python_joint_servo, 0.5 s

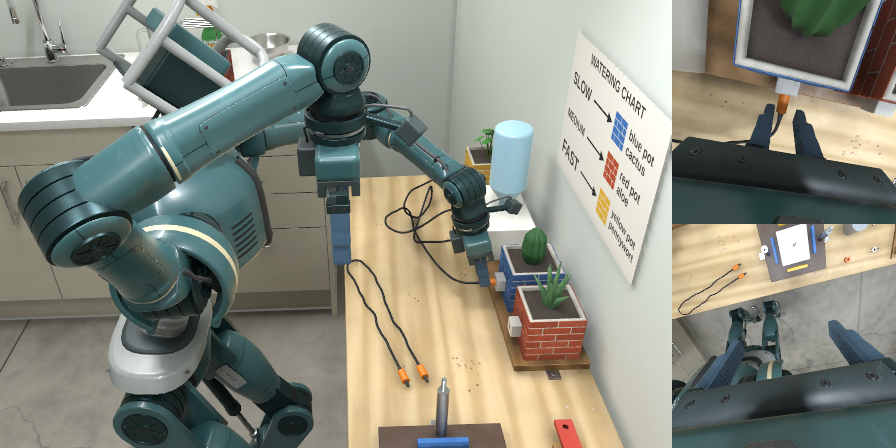R joints 6 140 29 99 -32 106 -151, 296 -293 1300, 0 0 -100, 0 -100 0, 110. L joints 91 19 -98 79 80 -76 62, 565 64 926, 23 0 -97, 0 -100 0, 25. Torso joints 389. Base. Camera 308 -950 1744, -2 83 -56, 100 0 -4
right.servo_j([0.105, 2.449, 0.498, 1.721, -0.556, 1.850, -2.642])
right.gripper.move(0.110)
left.servo_j([1.585, 0.335, -1.705, 1.384, 1.399, -1.326, 1.082])
left.gripper.move(0.025)
torso.move(0.389)
base.move(0.000, 0.000, 0.000)

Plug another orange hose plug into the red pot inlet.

right.servo_j([0.107, 2.443, 0.494, 1.735, -0.560, 1.841, -2.638])
left.servo_j([1.602, 0.300, -1.681, 1.580, 1.391, -1.359, 1.135])
torso.move(0.393)
